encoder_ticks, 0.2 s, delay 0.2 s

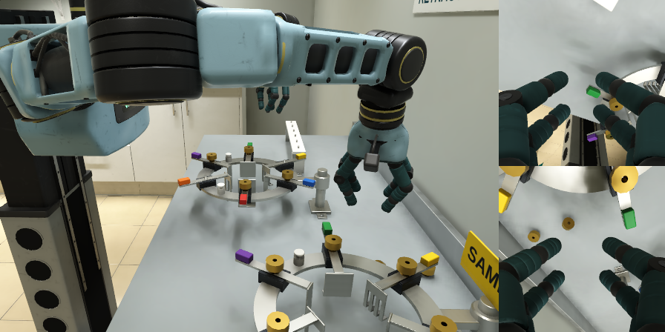R joints 107 43 -109 81 -70 74 56, 565 -209 187, 8 19 -98, -93 37 0, 37, tips 19 -26 131, 19 27 131, -19 26 131, -19 -26 131. L joints 127 65 -123 108 -67 91 -25, 415 290 215, -15 -8 -99, 45 -89 0, 24, tips 18 20 131, 19 -20 131, -19 -20 131, -19 20 131. Torso joints 705. Base. Camera 382 -721 452, -3 92 -39, 100 3 0
3263,2541,805,2974,1248,2891,2683,37,19,-26,131,19,27,131,-19,26,131,-19,-26,131,3491,2785,651,3276,1290,3079,1765,24,18,20,131,19,-20,131,-19,-20,131,-19,20,131,705,0,0,2048

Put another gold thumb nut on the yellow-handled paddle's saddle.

3189,2437,842,2830,1229,2991,2082,37,19,-27,131,19,27,131,-19,26,131,-19,-26,131,3491,2785,651,3276,1290,3080,1765,24,18,20,131,19,-21,131,-19,-19,131,-19,19,131,705,0,0,2048
